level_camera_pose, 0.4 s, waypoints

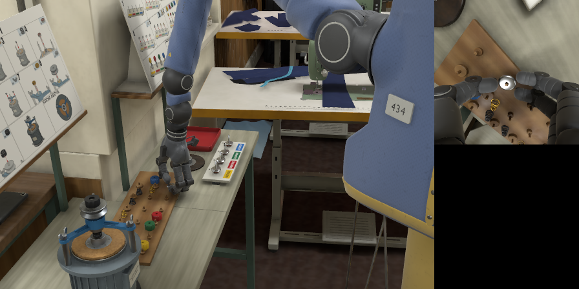R -180 917 1590, -16 99 6, 57 14 -81, 27, tips 0 -25 158, 15 24 160, -15 24 160. Base. Camera 936, -2 44 90, 100 4 0
R455729647484599506557514419027t500500500i500500500m500500500 B500500500

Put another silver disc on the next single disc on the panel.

R455729647484599507557515419016t500505500i500493500m500493500
